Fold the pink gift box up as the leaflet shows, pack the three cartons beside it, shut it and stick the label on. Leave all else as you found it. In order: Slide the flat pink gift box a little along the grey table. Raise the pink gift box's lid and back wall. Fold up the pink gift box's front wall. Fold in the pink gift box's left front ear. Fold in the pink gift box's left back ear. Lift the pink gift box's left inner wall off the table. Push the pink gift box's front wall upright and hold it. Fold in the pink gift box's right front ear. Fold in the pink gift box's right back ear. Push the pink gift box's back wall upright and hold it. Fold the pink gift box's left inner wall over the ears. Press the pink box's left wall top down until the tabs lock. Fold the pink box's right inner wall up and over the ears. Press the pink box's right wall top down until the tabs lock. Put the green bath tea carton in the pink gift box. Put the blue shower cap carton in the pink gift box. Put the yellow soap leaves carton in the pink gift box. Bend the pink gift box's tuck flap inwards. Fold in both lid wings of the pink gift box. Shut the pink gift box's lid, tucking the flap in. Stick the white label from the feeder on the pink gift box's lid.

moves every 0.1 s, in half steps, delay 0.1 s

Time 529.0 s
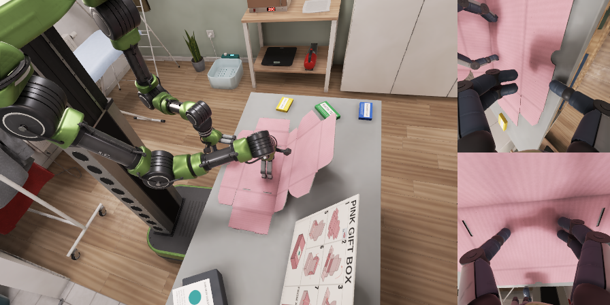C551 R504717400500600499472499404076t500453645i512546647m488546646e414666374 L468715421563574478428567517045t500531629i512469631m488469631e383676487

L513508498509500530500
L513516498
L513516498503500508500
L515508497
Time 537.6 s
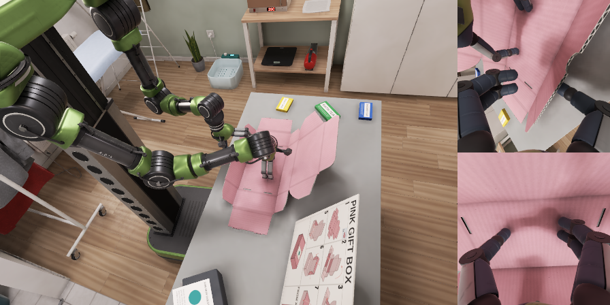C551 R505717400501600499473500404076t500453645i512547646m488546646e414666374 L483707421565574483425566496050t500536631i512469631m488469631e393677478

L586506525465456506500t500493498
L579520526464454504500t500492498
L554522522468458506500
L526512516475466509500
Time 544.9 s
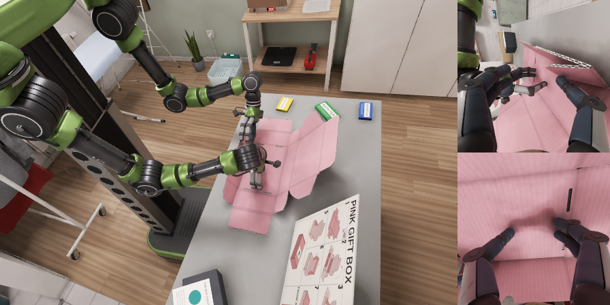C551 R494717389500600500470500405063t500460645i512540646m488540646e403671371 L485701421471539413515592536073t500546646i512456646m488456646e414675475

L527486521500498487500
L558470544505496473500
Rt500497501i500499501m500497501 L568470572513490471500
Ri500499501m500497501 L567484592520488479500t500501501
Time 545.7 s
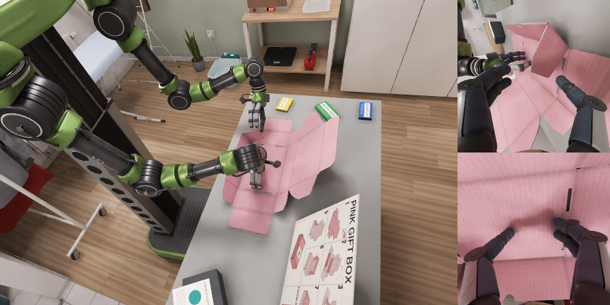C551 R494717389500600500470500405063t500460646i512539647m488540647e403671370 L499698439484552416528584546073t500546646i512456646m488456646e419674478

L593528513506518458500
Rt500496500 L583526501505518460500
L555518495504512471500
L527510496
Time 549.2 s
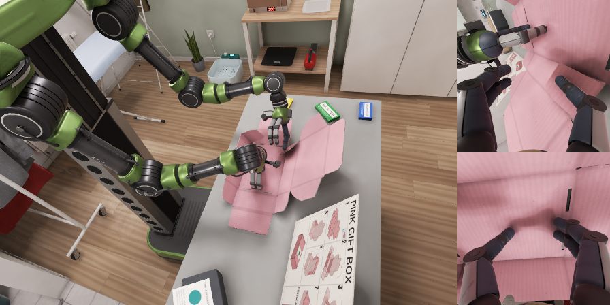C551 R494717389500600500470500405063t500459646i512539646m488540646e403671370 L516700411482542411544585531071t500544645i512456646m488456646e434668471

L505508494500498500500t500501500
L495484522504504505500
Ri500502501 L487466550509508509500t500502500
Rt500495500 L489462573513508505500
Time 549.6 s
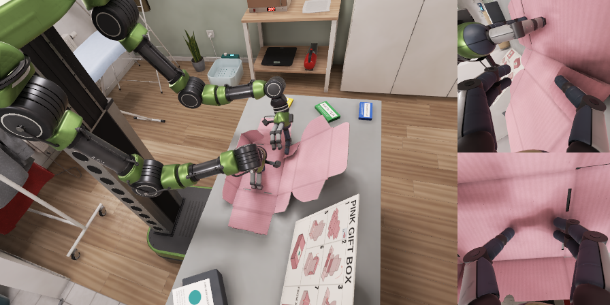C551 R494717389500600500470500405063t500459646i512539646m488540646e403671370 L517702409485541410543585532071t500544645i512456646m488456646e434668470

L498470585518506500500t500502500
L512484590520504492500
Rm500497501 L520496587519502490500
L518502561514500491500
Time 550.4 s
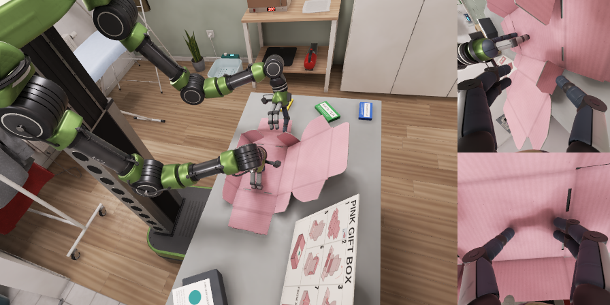C551 R494717389500600499470499405063t500459645i512539646m488540647e403671370 L518697431483555418547578542073t500546645i512456646m488456646e435668475

hold
L494506529522498500500t500497496i500503496m500503496
L488508561545496501500t500495500i500504500m500504500
L482510586561490500500t500497497i500503496m500503496
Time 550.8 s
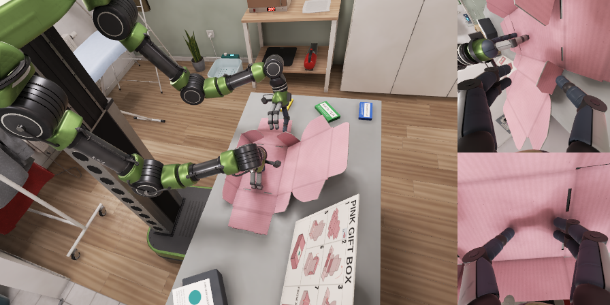C551 R494717389500600499470499405063t500459645i512539646m488540647e403671371 L518697432483557419547577544072t500545645i512456646m488456646e435668475

Rt500495501 L479512591564486502500t500497499i500502500m500502500
L478514590562484503500t500491498i500507499m500507499
L478516585560482502500t500497493i500503493m500503493
L479522579555480502500t500498493i500502493m500502493
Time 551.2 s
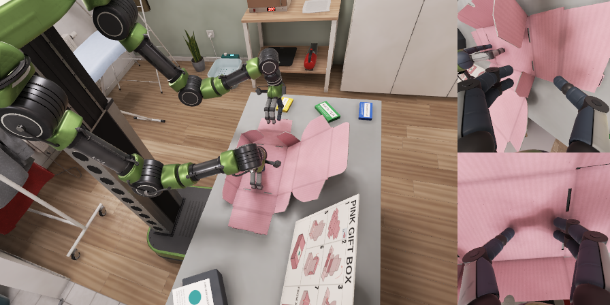C551 R494717389500600500470500405063t500459645i512539646m488540647e403671371 L515700447488581443542556571062t500540643i512461644m488461644e433669474

L478530572552480500500t500497489i500504489m500504489
L480542560545482501500t500498493i500502493m500502493
L481550544536488501500t500496494i500504494m500504494
Ri500504501 L489542526522492500500t500498500i500501500m500501500
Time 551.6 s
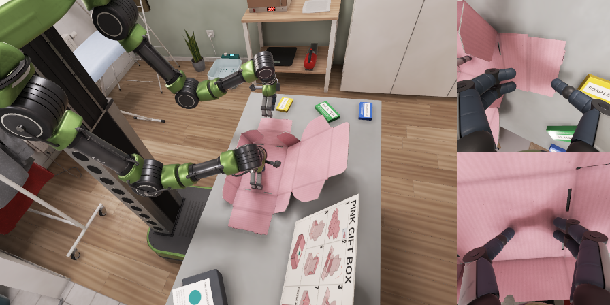C551 R494717389500600500470500405063t500459645i512539646m488540647e403671370 L511704461492595469533532589051t500535632i512467634m488467634e428671473

Lt500493498i500505499m500505499
Lt500498499i500501499m500501499
Rt500495501 Lt500494497i500505498m500505498
Lt500502499i500499499m500499499
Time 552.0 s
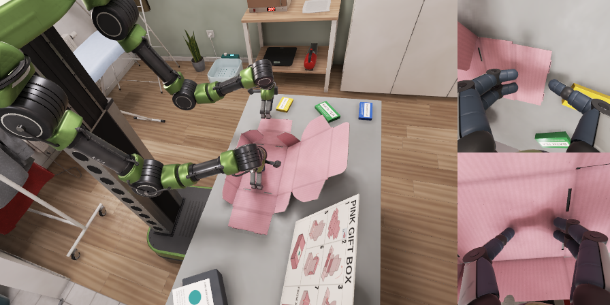C551 R494717389500600500470500405063t500459645i512539646m488540647e403671370 L510709464493597478529523593044t500531631i512469632m488469632e426672473

hold
L499514497i500498500m500498500
L499538493
L497556489
L497556489503500499500
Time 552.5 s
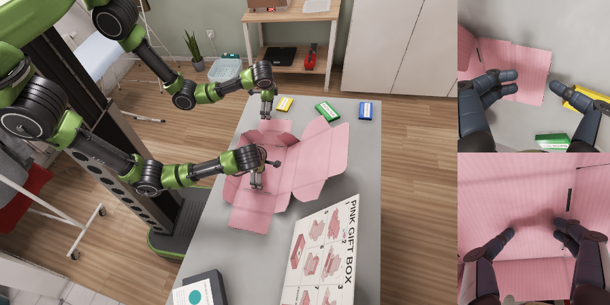C551 R494717389500600500470500405063t500459646i512540647m488540647e403671370 L509712464493597478529523593045t500531629i512470631m488469631e425672473

L497542489
L498522487501500498500
L497510485
L496502482497502501500
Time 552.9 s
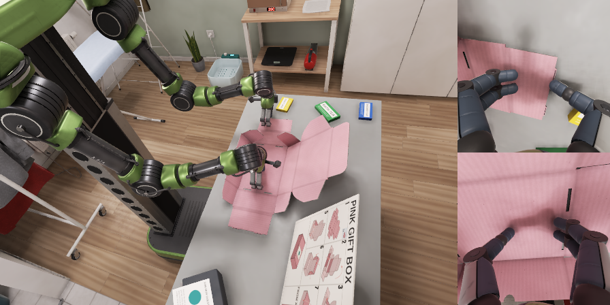C551 R494717389500600500470500405063t500459646i512540647m488540647e403671370 L509719462493598479529522593045t500532629i512469631m488469631e424672472

L496498482t500498500
L497492485499500502500t500496500
Rt500494501 L498484487t500493500
Rm500495500 L498476487500500500500t500491499
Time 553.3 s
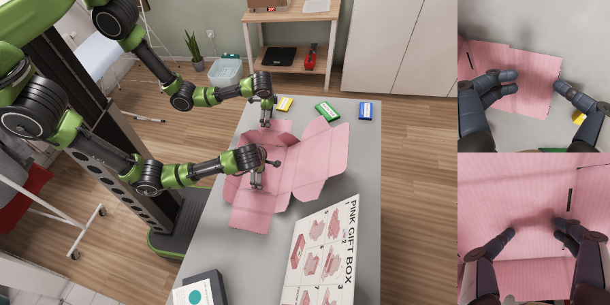C551 R494717389500600500470500405063t500460646i512540647m488541647e403671370 L508719460493597479530522593052t500538631i512469631m488469631e423672472

Rt500493500 L498470487t500489498
L497468485497500501500t500487497
L496468482495500502500t500485496
Rt500493501i500503501 L495470479492500503500t500484496
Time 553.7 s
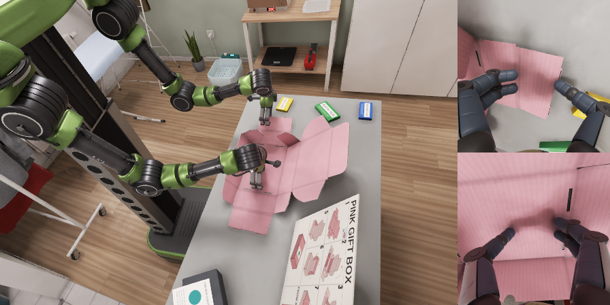C551 R494717389500600500470500405063t500460645i512540646m488541646e403671370 L508714460494598479529522593052t500539631i512469631m488469631e424672472

Rt500492501m500494501 L493472474492502503500t500483495
L493474471491502504500t500483495
Ri500502501 L490478468491502504500t500483495
L489482465489502503500t500483496
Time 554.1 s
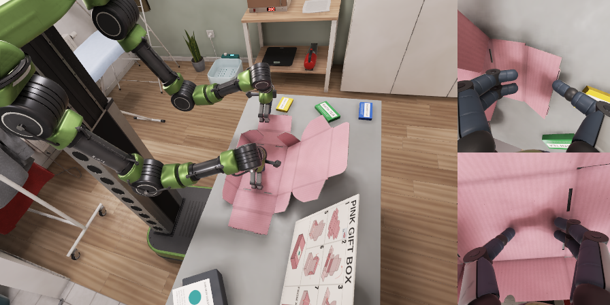C551 R494717389500600500470500405064t500460645i512540647m488541647e403671370 L508708458493597476529525592049t500535630i512469631m488469631e425672471

L488486462489502503500
L489490460489502503500
Rt500492500m500494500 L488494462491502504500t500497502
L489494465491502504500t500503504
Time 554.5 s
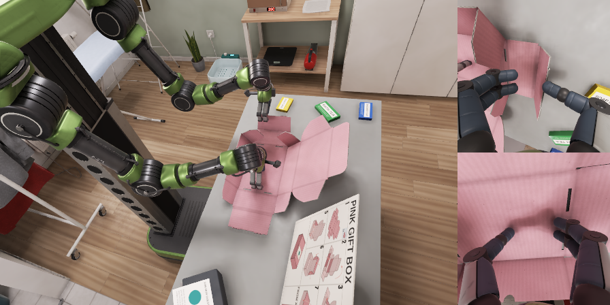C551 R494717389500600500470500405063t500459646i512539647m488540647e403671370 L506704453492596472530529591033t500519624i512469631m488469631e426672470

L492494473490502502500t500507505
L497498485489502503500t500509506
L504502509489502503500t500511505
Rt500495501i500505501m500496501 L515508540489500503500t500512505
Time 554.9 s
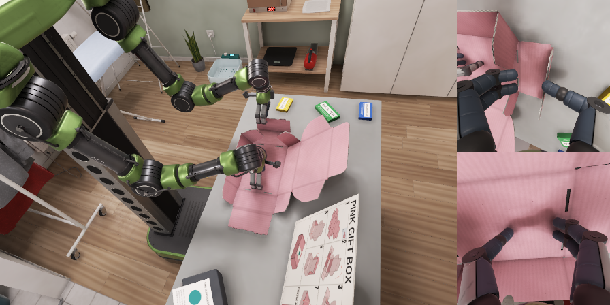C551 R493717389500600500470500405064t500458645i512538646m488539646e403671370 L504702448491594468530533589034t500521626i512469631m488469631e425672470

L522522561487498502500t500512505
L525542569482496504500t500511504
Ri500505501m500496501 L523560559472496506500t500508503
Rt500495501i500505501 L517574545460494508500t500504501
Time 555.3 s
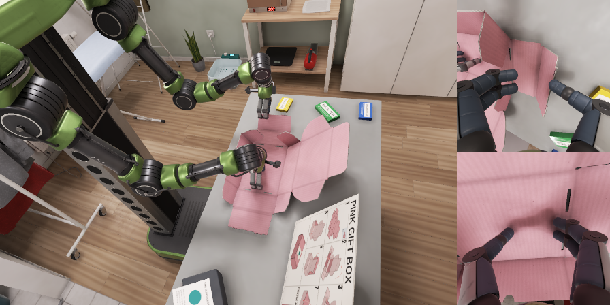C551 R494717389500600500470500405064t500458646i512539646m488539646e403671370 L507704457490592461529540587046t500533631i512469631m488469631e426671473

L511564531461494506500t500501500
Ri500505501 L505542516473496504500t500499499
Lt500497499
Lt500497499
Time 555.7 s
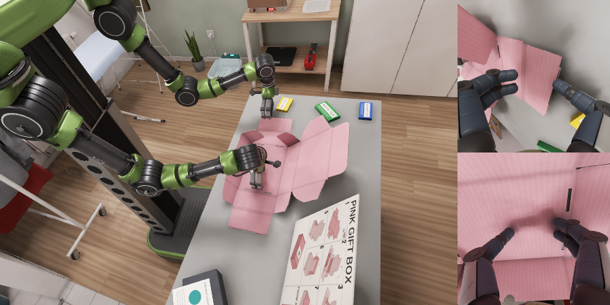C551 R494717389500600500470500405064t500459646i512540647m488540647e403671370 L509714463488581443525558578050t500537631i512469631m488469631e427671478

Lt500496499
Rt500495500 Lt500496499
Lt500496498
Lt500496499
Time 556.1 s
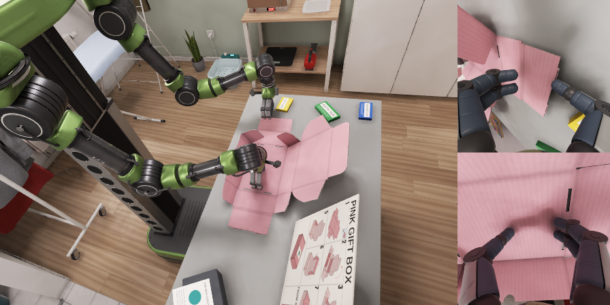C551 R494717389500600500470500405064t500459646i512540647m488540647e403671370 L509714463488581442525559577048t500534630i512469631m488469631e427671479

Lt500496499
Lt500496499
hold
L500508496508502502500
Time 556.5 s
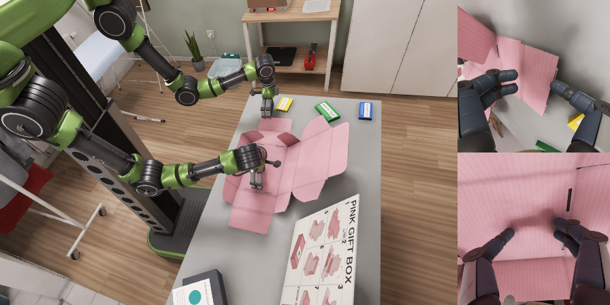C551 R494717389500600500470499405064t500459645i512540647m488540647e403671371 L509714463488581442525559577046t500533629i512469631m488469631e427671479

L501518498519506503500
L499520493521506502500t500497500
L497516485517506502500
L496502482
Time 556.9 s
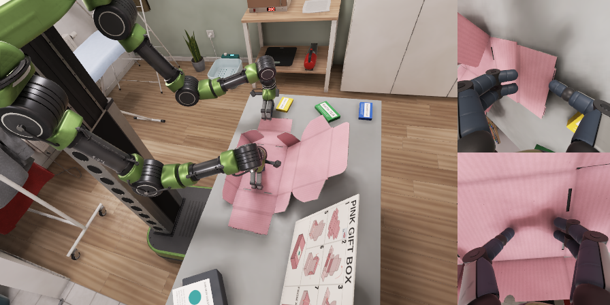C551 R494717389500600500470499405064t500459645i512540647m488540647e403671371 L509717463486585449526553581044t500531629i512469631m488469631e427671478

L495492484504500502500
Rt500494501m500494500 L497482485
L497476485t500494499
L496472482t500493499
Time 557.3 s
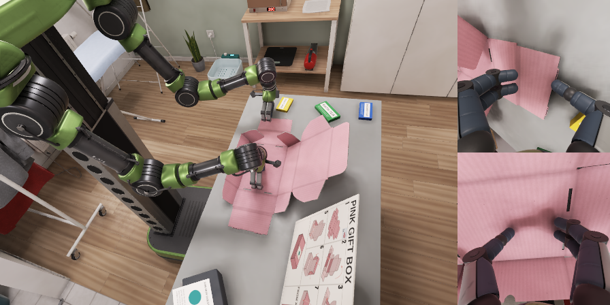C551 R494717389500600499470499405064t500460645i512540647m488541647e403671371 L509716462485587453526549583048t500535630i512469631m488469631e427671476

L493470478497502501500t500492499
Rm500493500 L492470476t500491499
Ri500503501 L492472473495502502500t500490499
Rt500493501 L491474470t500489498
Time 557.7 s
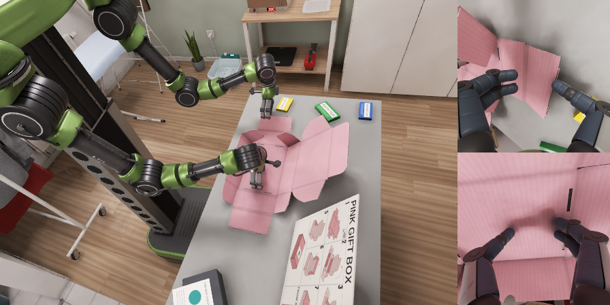C551 R494717389500600500470500405064t500460645i512541646m488541646e403671370 L509710461486587453527549583049t500535630i512469631m488469631e428671476

Rm500492500 L491478466
L488480462t500490499
L486484461495502502500
Rt500493501i500503501 L486488461t500497502
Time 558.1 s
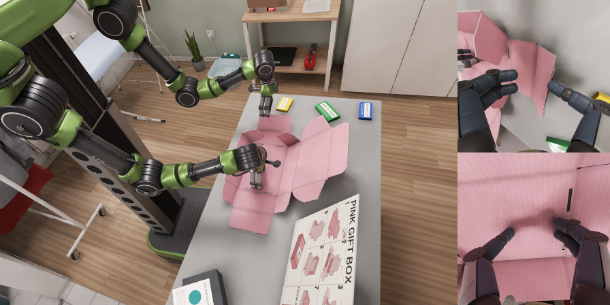C551 R494717389500600500470500405064t500460645i512540646m488541646e403671370 L508705458486587452527550583040t500527627i512469631m488469631e428671475

Ri500503501 L488490462t500502503
L490492463t500506504
L489492465495500502500t500508505
L492496473496502500500t500510505
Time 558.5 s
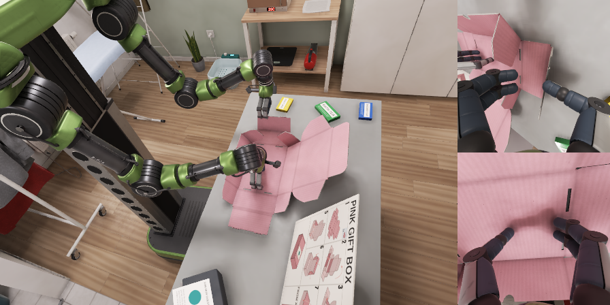C551 R494717389500600500470500405064t500459646i512539646m488539646e403671370 L506701452485586451527551582035t500522626i512469631m488469631e428671474

L495500484496502500500t500511505
Rm500493501 L505508512498502499500t500512504
L514514541499498497500t500512504
Rt500495500 L522532561497496496500t500511504
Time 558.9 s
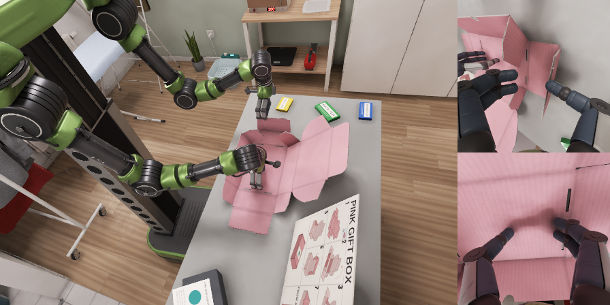C551 R494717389500600500470500405064t500458646i512539646m488539646e403671370 L505700450485585450529552581040t500527628i512469631m488469631e427671473

Ri500505501 L523548564492496498500t500510503
Rm500494501 L520566553480498503500
L514576541469498507500t500501500
L509562525470498505500t500496499
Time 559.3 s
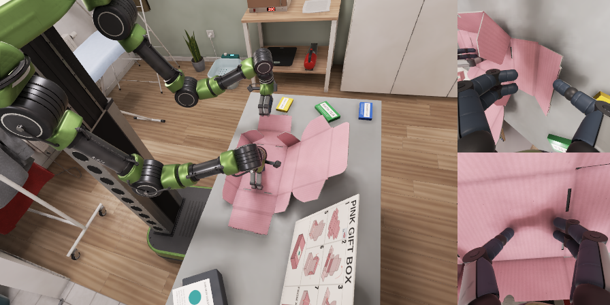C551 R494717389500600500470500405064t500459645i512539646m488539647e403671370 L508706460487584447528555579052t500538632i512469631m488469631e427671477

L504536514t500494498
Rt500495500 L501514503t500494498
Ri500505501 Lt500495498
Lt500496499
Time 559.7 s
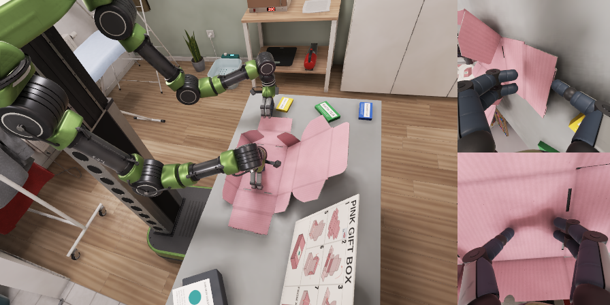C551 R494717389500600499470499405064t500459645i512540647m488540647e403671370 L509714463486576436526565571048t500534630i512469631m488469631e428671480

Lt500496499
Rt500496501
Lt500497500
hold
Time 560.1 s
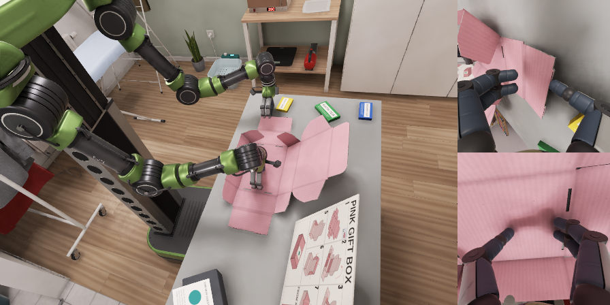C551 R494717389500600499470499405064t500459645i512540647m488540647e403671371 L509714463486576436526565571045t500531629i512469631m488469631e427671480

Rm500493500 L499500497
L500500504t500499501
L501502512
L501502512
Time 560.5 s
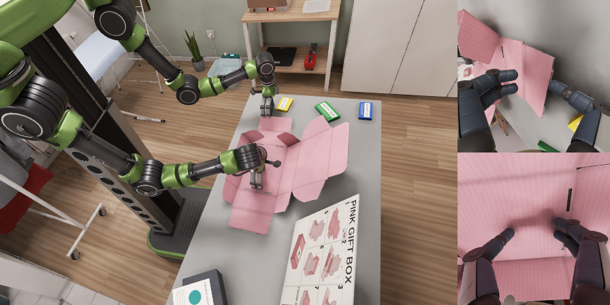C551 R494717389500600499470499405064t500459645i512540647m488540647e403671371 L509714464486576436526565571044t500530629i512469631m488469631e427671480

Lt500501501
Lt500502500
hold
hold
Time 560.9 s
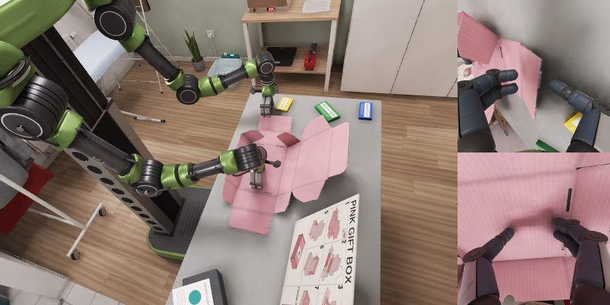C551 R494717389500600500470500405064t500459645i512540647m488540647e403671370 L509714465486576436526565571044t500530630i512469631m488469631e427671481

L495502470495502502500
L490502443488504501500
Rt500496501 L484484424488506501500
L482458423492506498500
L477436427497506496500
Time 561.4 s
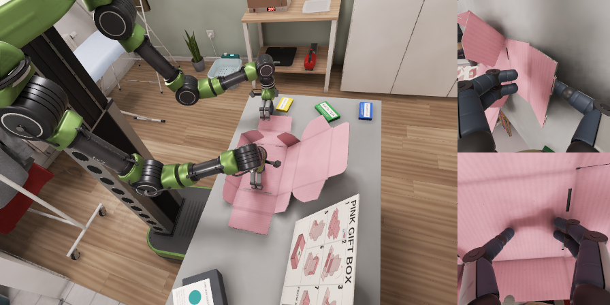C551 R494717389500600500470500405064t500459645i512540647m488540647e403671370 L508714458485573433527568568045t500532630i512469631m488469631e426672479

L476430429502506492500
L474432425505508487500
L472438420509510482500t500499500
L467450413509512482500
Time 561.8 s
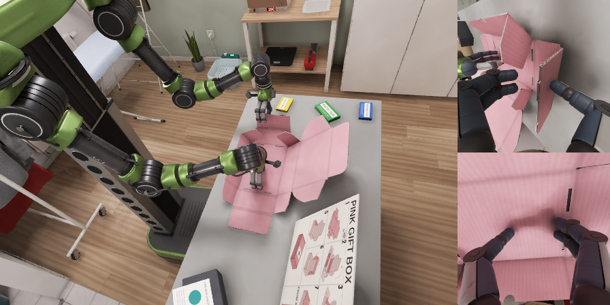C551 R494717389500600500470500405064t500459646i512540647m488540647e403671370 L504702446486574434532567567046t500533630i512469631m488469631e424673476

L467464408511512483500
L465482403507512486500t500498500
L466496405506512489500
L477504432505508494500
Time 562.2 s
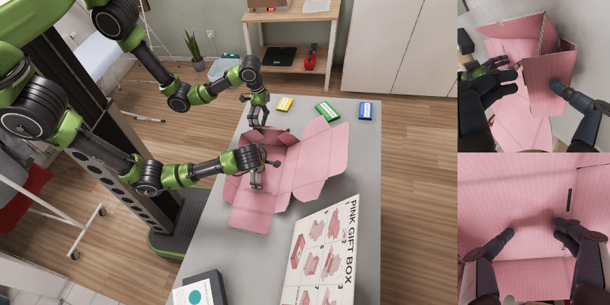C551 R494717389500600500470500405064t500459646i512540647m488540647e403671370 L498695431490579440544558569045t500531629i512469631m488469631e419674471

L492506469506504497500
Rm500493500 L512504524512494495500
L529502569519484494500t500501501
L540510600523478494500t500502501
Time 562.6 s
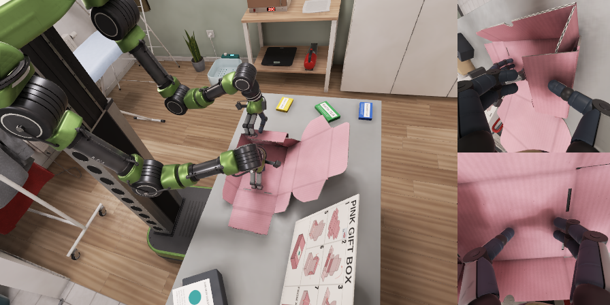C551 R494717389500600500470500405064t500459646i512540647m488540646e403671370 L496695424491582444548553570043t500529629i512469631m488469631e418674469

L545520612523474499500t500503501
L546526615521474500500t500503501
L543526608520476501500
L530518577513482500500
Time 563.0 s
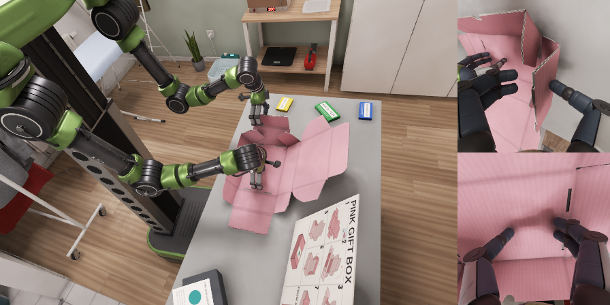C551 R494717389500600500470500405064t500459646i512540646m488540646e403671370 L502697441500589454538542582045t500532630i512469631m488469631e419674471

L517510541t500500499
hold
L504502502502500501500
hold
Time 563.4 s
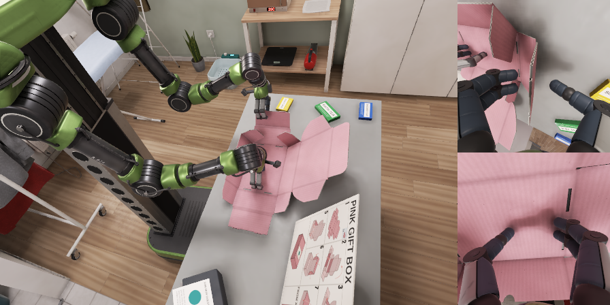C551 R494717389500600500470500405064t500459646i512540646m488540646e403671370 L506699451503591459532538587046t500532629i512469631m488469631e420673473

Rt500497500
L500502500t500502503i500498502m500498502
Lt500511511i500489510m500489510
Lt500527517i500473516m500473516
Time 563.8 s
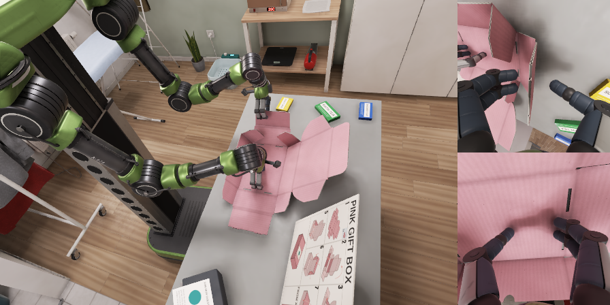C551 R494717389500600500470500405064t500459645i512540646m488540646e403671370 L506699451503591460532538587046t500532629i512469631m488469631e421673473

Lt500536514i500467514m500467514
Ri500505501 Lt500531506i500472507m500472507
Lt500518501
Lt500508499i500490499m500490499
